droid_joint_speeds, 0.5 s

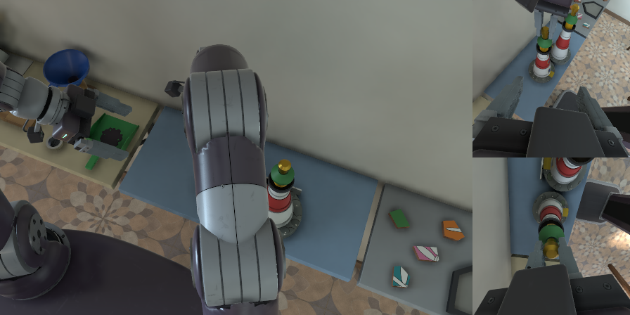R joints -29 36 16 85 0 43 97, 453 27 293, 0 0 -100, -93 -36 0, 26. L joints 34 12 18 133 -113 -51 21, 340 186 364, 31 -66 -68, -90 -43 0, 91. Torso joints 870. Base. Camera 34 -185 1098, 42 17 -89, 39 -92 0

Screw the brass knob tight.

[0.00, -0.01, 0.02, 0.00, 0.00, -0.01, 2.04, 0.87, 0.00, 0.00, 0.00, 0.00, 0.00, 0.00, 0.00, 0.03, 0.000, 0.000, 0.000, 0.000]
